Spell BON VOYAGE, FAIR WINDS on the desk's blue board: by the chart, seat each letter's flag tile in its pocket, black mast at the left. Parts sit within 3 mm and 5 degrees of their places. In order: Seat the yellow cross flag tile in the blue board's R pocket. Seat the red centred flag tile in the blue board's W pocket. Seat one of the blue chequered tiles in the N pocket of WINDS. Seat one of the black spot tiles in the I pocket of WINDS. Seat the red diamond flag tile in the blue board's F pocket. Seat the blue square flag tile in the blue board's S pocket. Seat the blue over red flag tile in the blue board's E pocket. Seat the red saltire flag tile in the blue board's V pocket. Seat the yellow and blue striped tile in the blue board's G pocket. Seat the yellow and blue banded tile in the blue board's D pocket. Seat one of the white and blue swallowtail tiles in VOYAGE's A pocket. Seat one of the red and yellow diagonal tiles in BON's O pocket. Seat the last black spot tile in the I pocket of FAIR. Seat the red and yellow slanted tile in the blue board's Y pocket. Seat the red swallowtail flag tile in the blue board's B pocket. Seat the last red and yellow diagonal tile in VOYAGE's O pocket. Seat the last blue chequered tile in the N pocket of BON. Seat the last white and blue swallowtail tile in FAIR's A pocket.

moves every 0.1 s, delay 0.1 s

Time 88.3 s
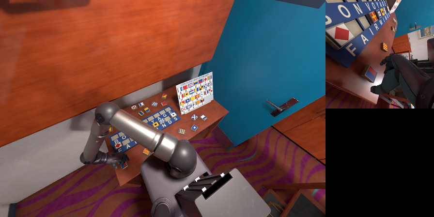C553 R426712289523591464584501555051t515502624i515592625m506543573r490541562l478539556e441595318

R501498500r500500502
Rr500500502l501500502
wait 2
R501495500t501497500i500503500r500499501l500500501
R501491500501499500500
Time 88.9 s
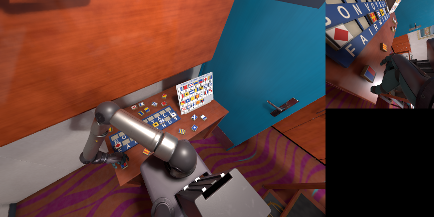C553 R426711289523591464584501555051t514502624i515592625m506543574r490541565l479539559e441594318

R501486499501497501500
R501485499502492502500t500499500
R501488498504483503500
R501493498506473505500
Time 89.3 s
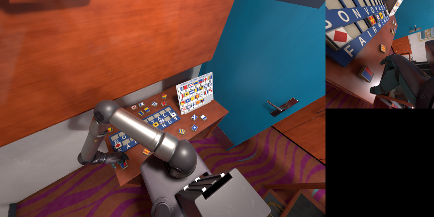C553 R426707290524592468579501561055t515499624i515594626m506543574r490540566l479539560e442590316

R501497497507463507500
R501498497508457509500
R501498497507454511500e496476461
R501499497506454512500
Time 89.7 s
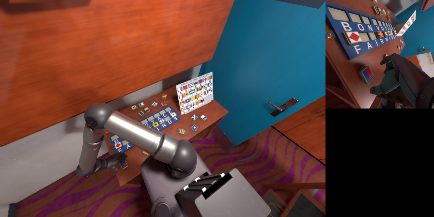C553 R427706290526595484550501587055t515499624i515594626m506543574r490540566l479539560e440586308

R502499497504453513500
R502499498502453513500
R502499499501453513500
R503499499499454513500
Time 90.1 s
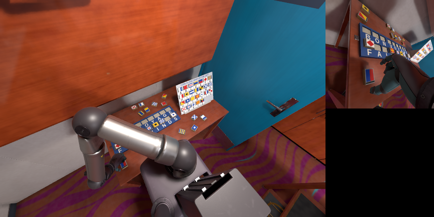C553 R426706290514599501492500600055t515499624i515594626m506543574r490540566l479539560e441575296

R503503499498458512500
R503507499497464510500
R503511499497475507500
R502513499498485504500
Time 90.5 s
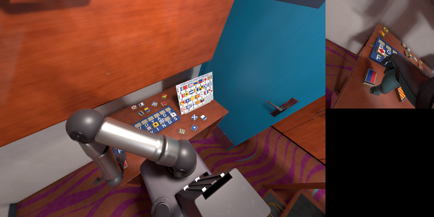C553 R426708290502600502453499589055t515499624i515594626m506543574r490540566l479539560e442573292

R501512499498493502500
R501510500499497501500
hold
hold
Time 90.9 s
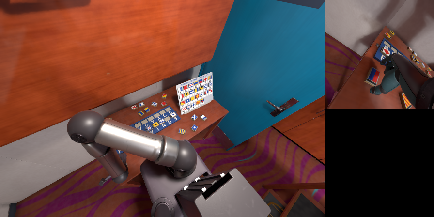C553 R426712290500600500445500584055t515499624i515594626m506543574r490540566l479539560e440576293

hold
hold
R502503500t500512500i500489500
R503508499
R503513499t500511500i500489500
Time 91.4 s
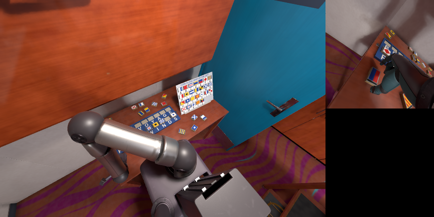C553 R426713290500600500445500584047t515504625i515589626m506543574r490540566l479539560e440577293

R502516499t500499500i500500499
R501514500t500505500i500495500m500500499r500500499l500500499
R501511500t500503500m500501500r500501500l501500500
Rt500503500m500500501l501500500
